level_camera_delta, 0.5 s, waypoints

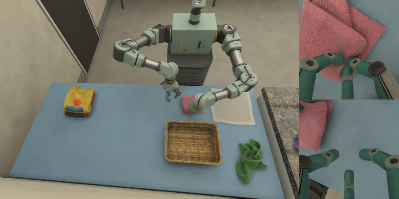R 82 921 541, 8 99 -15, -99 9 7, 38, tips 0 -27 146, 23 14 147, -24 14 147. L 225 994 480, -2 96 27, 89 14 -43, 2, tips 0 2 146, 14 -9 144, -4 -6 148. Base. Camera 1835, -6 87 49, 100 7 0

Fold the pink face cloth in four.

R500498492500500500499t500500500i500500500m500500500 L500488505497501499540t500470476i469519474m537525459
